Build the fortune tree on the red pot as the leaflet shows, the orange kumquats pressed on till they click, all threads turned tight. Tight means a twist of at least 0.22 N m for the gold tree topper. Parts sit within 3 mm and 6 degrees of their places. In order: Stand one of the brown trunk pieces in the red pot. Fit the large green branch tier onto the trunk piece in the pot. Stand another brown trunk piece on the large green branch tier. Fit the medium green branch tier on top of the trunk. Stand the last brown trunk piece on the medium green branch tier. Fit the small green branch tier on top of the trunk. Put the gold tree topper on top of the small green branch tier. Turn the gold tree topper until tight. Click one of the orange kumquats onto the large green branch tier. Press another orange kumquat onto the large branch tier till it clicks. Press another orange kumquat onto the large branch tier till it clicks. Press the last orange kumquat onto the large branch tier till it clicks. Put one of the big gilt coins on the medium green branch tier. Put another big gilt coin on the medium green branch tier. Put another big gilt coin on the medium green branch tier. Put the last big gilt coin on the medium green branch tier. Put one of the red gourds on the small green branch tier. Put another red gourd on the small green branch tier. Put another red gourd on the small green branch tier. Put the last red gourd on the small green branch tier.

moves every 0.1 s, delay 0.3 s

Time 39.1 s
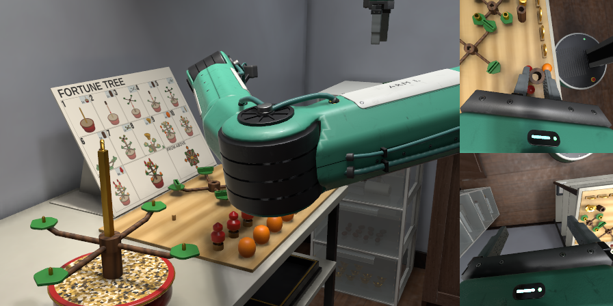C516 R601525588500600500458500409110e688496611 L518574488541581542572500431025e515537371

L479478455499490500500
L479478455499490500500
L478478455500490500500
L478478455500490500500
L478478455500490500500e520487475
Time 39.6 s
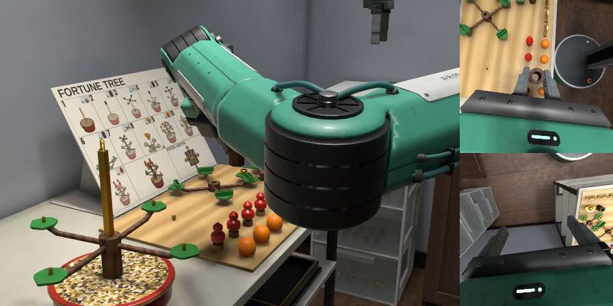C516 R601525588500600500458500409110e688496611 L506561461531581550585500447025e525530350

L479478455500490500500
L479478455500490500500
L479478454499490500500
L479478455499490500500
L479478455500490500500
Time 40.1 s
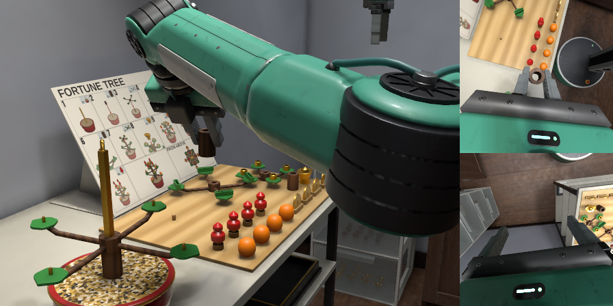C516 R601525588500600500458500409110e688496611 L494549437521581555593500464025e537525335

L478479455500490500500
L476479456500490500500
L475482459500490500500
L475486465500490500500
L475491471499491501500
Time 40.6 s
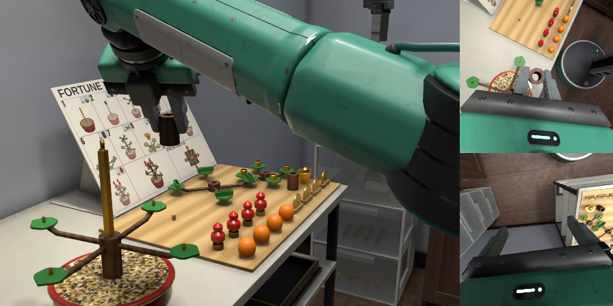C516 R601525588500600500458500409110e688496611 L482538413511581558598500482025e545522327

L476495479499493501500
L478498486500495500500
L483500491500496500500
L489501495500497500500
L495500498
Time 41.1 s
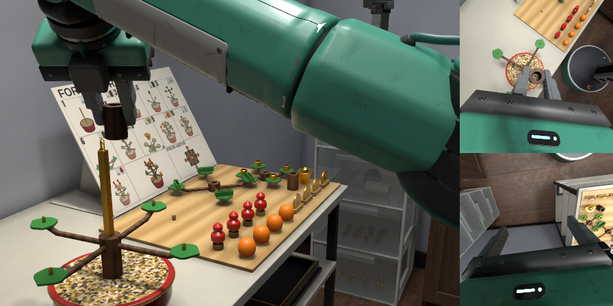C516 R601525588500600500458500409110e688496611 L468532395502581559600500498025e546521326

L499500499499499501500
L501499500e500497501
Le500496501
hold
hold
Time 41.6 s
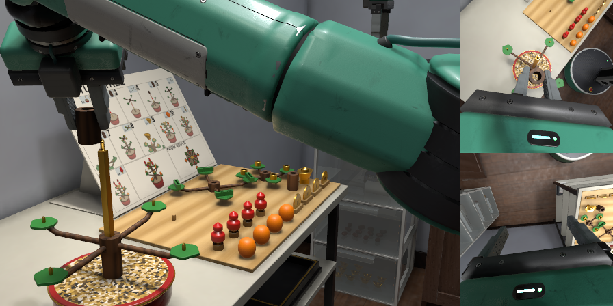C516 R601525588500600500458500409110e688496611 L462533393499581559600499502025e543521328

hold
hold
hold
L502499501
hold
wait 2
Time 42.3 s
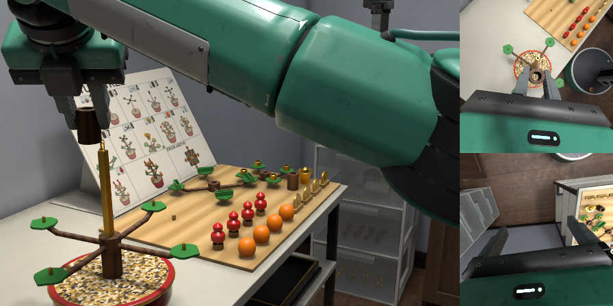C516 R601525588500600500458500409110e688495611 L462533393499581558600500503025e544520328

L502499510
L502499519
L501499522
L501499518
L502500515501500500500
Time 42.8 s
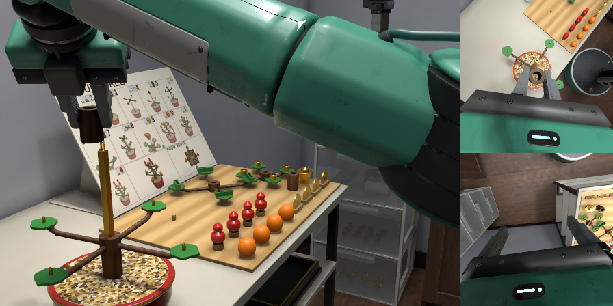C516 R601525588500600500458500409110e688495611 L463533396499581558600500503025e543520328

L502500511
L502501507
L501503504
L501507502
L501511500
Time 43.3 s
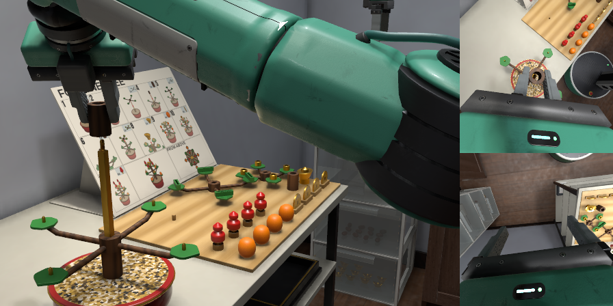C516 R601525588500600500458500409110e688495611 L463533404499581559600500503025e541521331

L501511499
L501509499
L501507500
L502508501
L502516500
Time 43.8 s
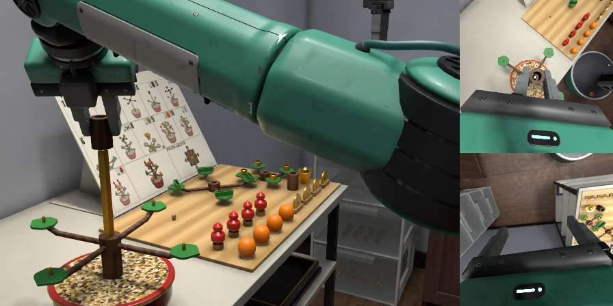C516 R601525588500600500458500409110e688496611 L463538405499581559600500503025e541522330

L501525500
L501535500
L501541500
L502544501
L502541501
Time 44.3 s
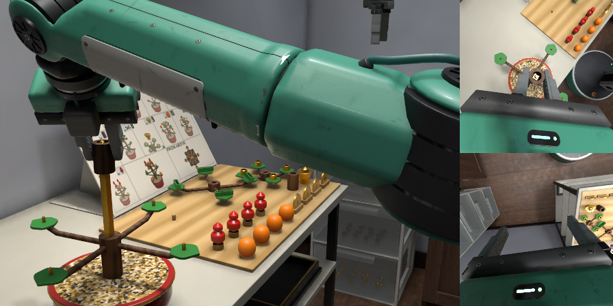C516 R601525588500600500458500409110e688496611 L463547405499581559600500503025e542523329

L502530501
L502516501
L502505501
hold
hold
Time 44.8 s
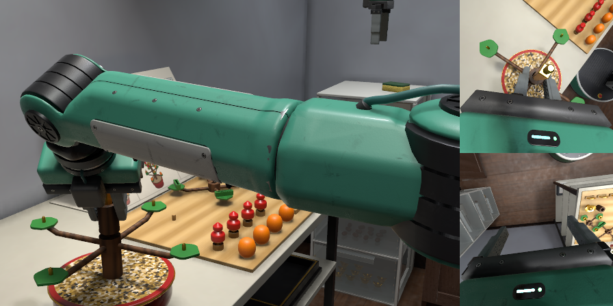C516 R601525588500600500458500409110e688495611 L463567405499581559600500503025e545527327

L502500501500501500521
hold
hold
hold
hold
hold
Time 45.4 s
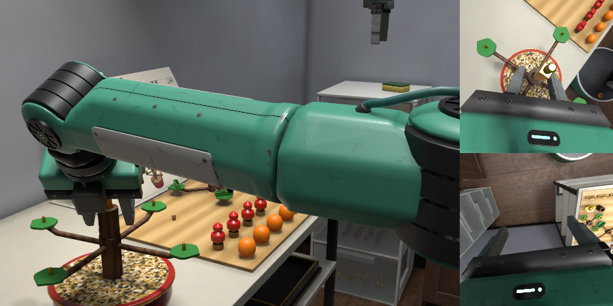C516 R601525588500600500458500409110e688496611 L463568405499581559600500502046e545527327

L501489502
L500479504
L501472507499501500500e492493506
L501471510499502500500
L501469513499502500500
L502470517499502500500
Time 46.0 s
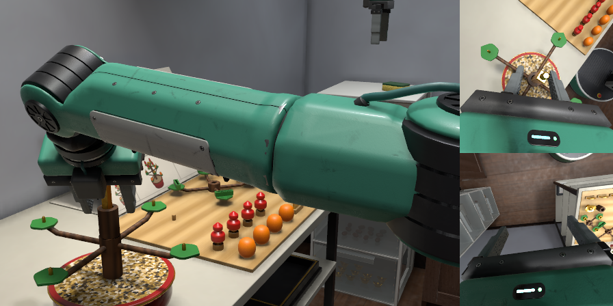C516 R601525588500600500458500409110e688495611 L463563406499581559600500502046e544527328

L504469526499503500500
L506472535498504500500
L508482544498505501500
L511493550499506501500
L513507551500506500500e481501523
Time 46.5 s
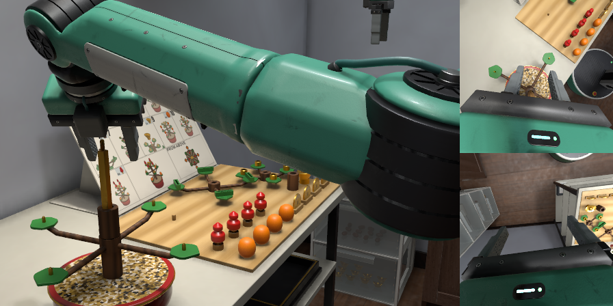C516 R601525588500600500458500409110e688495611 L464547416502582557600499497046e538524333

L514518549500506500500
L515524548500506500500
L516526548501506500500
L515524549501506500500
L515522549500506500497
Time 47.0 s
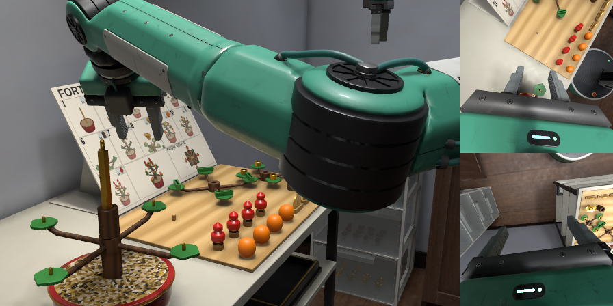C516 R601525588500600500458500409110e688496611 L469550442508583555599500487046e528524345

L514521550500506500500
L514521550500505500500
L515522549500505500500e485509537
L515522549500506501500e486508539
L515522548500506501500e488508539
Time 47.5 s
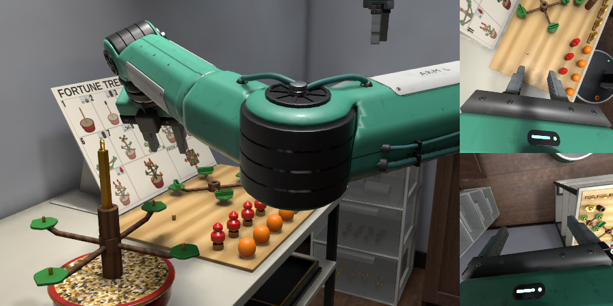C516 R601525588500600500458500409110e688495611 L477563469514583554597499476043e519530360

L514522549501506500500
L514522549501505500500
L515522549500505501500
L514520548500506501500
L514520546500506500500
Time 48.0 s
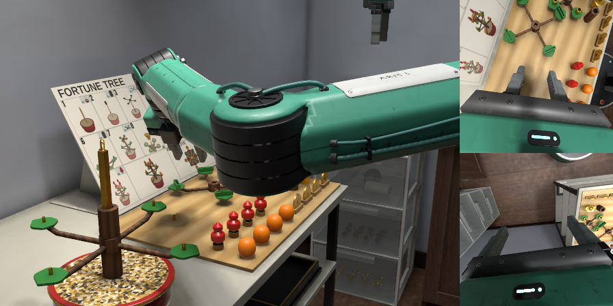C516 R601525588500600500458500409110e688496611 L484575496520583552594499465043e512535381

L513519542500505500500
L511516537500504501500
L509512530500503501500
L508510523500502500500
L506507517500502500500
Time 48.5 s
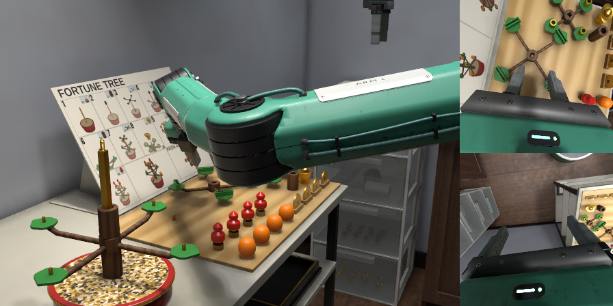C516 R601525588500600500458500409110e688496611 L490585519524584549590499457043e510541405

L504505511
L502502505
hold
hold
hold
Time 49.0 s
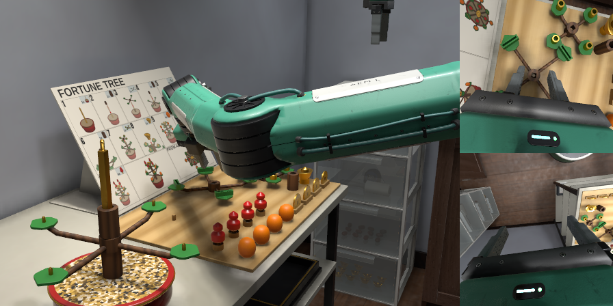C516 R601525588500600500458500409110e688496611 L494591531526584548588499453043e512543417

hold
hold
L500499498
hold
L500499498
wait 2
L501508499
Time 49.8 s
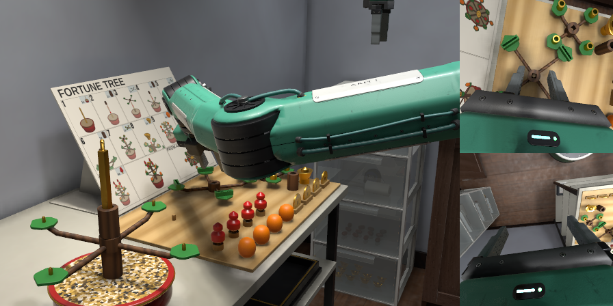C516 R601525588500600500458500409110e688496611 L494591531526584548588500453043e512543418

L501518500501501501500
L501522500
L500519500
L500515499
L501511499
L501505499500500500500
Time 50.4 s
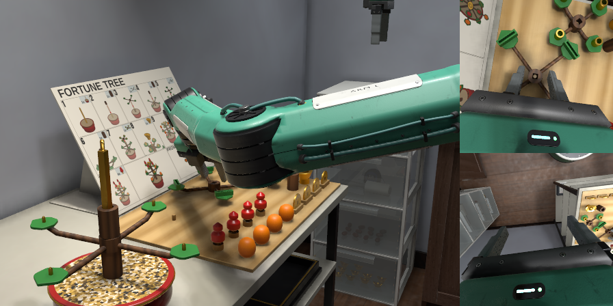C516 R601525588500600500458500409110e688496611 L494598532526584548588501452043e513547418

hold
hold
L501499499500500500460
L501499499500500500460
L500499498500500500460
L500499498500500500473
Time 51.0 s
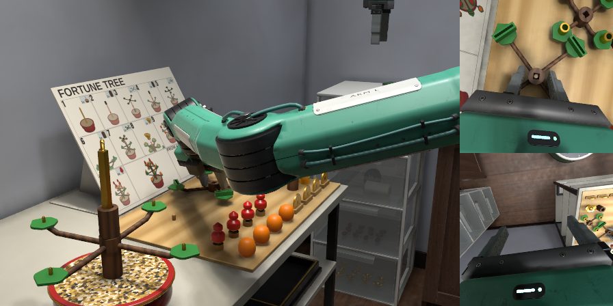C516 R601525588500600500458500409110e688496611 L494603532526584548588500452043e513549419

hold
hold
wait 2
L501490499
L500481498
L499474492500497500500
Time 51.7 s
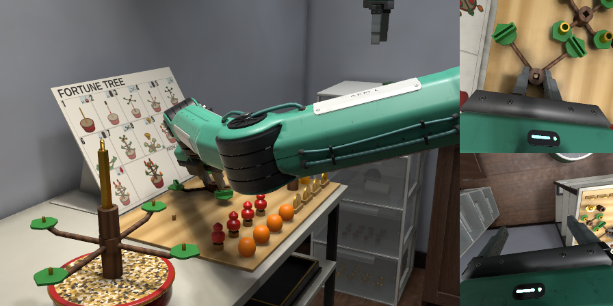C516 R601525588500600500458500409110e688496611 L494603532526584548588500452027e513549419

L498472483500494500500
L495471469501490500500
L493471458501486500500
L492472452500483500500
L493473451500483499500e501483448
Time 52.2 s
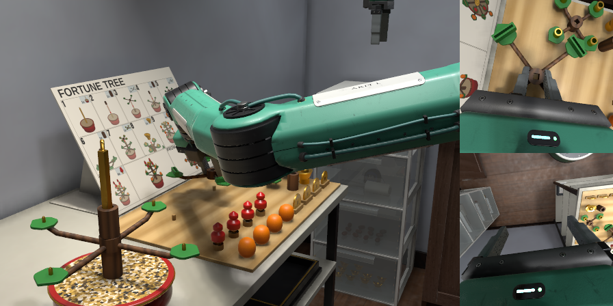C516 R601525588500600500458500409110e688496611 L493592527523584549591500458027e512545414

L492473452500483499500e504482449
L492473452500483499500e506483454
L492472452500483500500
L492472452500483500500
L492472452500483500500
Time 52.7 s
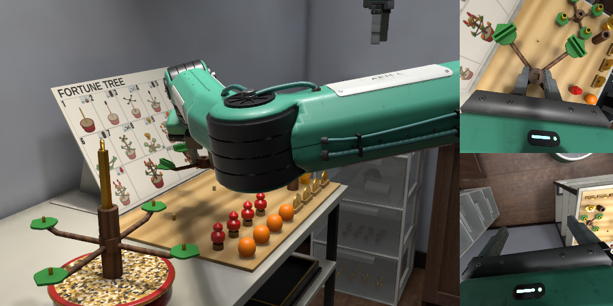C516 R601525588500600500458500409110e688496611 L489578502507584554599500487027e511536386

L492473451499483500500
L492473451499483500500
L492473451500483500500
L492473451500482500500
L492473451500482500500e521487467
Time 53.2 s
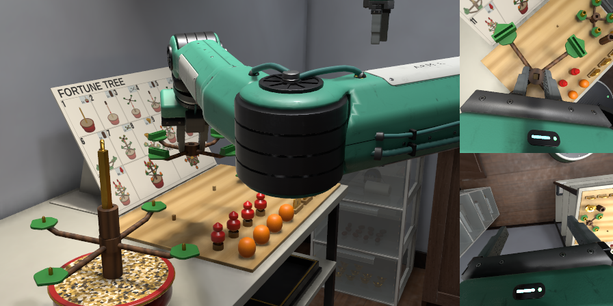C516 R601525588500600500458500409110e688496611 L484563477489584553598500519027e518528362

L493473451500483499500e520487470
L492472451500483500500e522489472
L492472452500483500500
L492471452500482500500
L492473451499482500500
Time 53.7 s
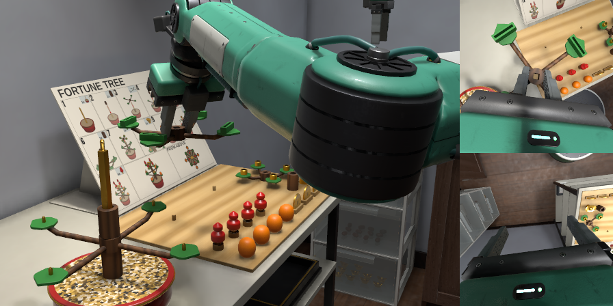C516 R601525588500600500458500409110e688495611 L480549451473584547587500550027e529522343

L492474450499482500500
L492476449500482500500
L493480450500482500500
L494488453500484500500
L494497459499486500500
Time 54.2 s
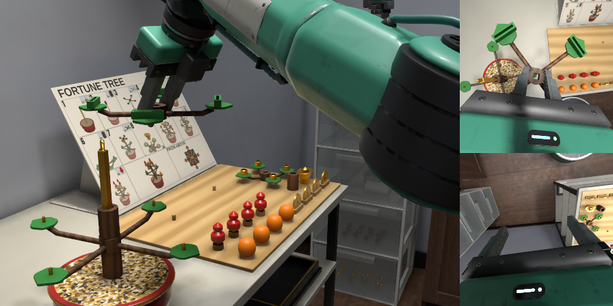C516 R601525588500600500458500409110e688495611 L475535425459584536566500575027e541518330

L495504466499488500500
L497508474500490500500
L498509482500493500500
L500507488500496500500
L501503494
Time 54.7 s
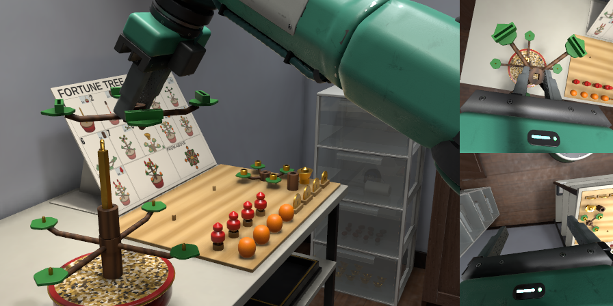C516 R601525588500600500458500409110e688495611 L472532403452584524544500590027e551519322

hold
L501499500
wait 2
L501499500
L501499501
hold
L502499501
hold
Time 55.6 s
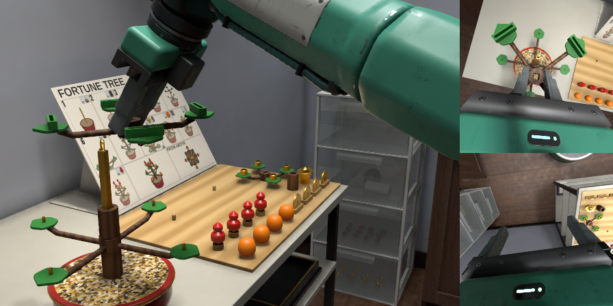C516 R601525588500600500458500409110e688495611 L471535399451584521539500592027e555519320

hold
hold
L492499503
L484499507
L482500508
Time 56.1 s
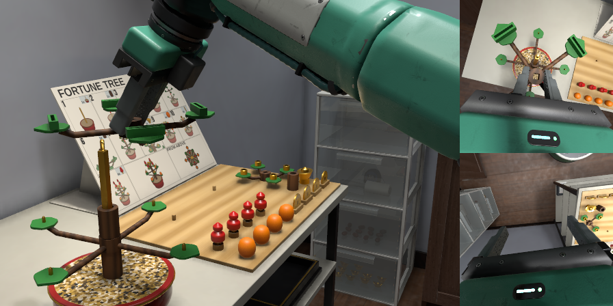C516 R601525588500600500458500409110e688495611 L471535399451584521539500592027e555519320

L485500507500499501500
L489499505
L492499504e493496507
L494501502500500500500
L497503501
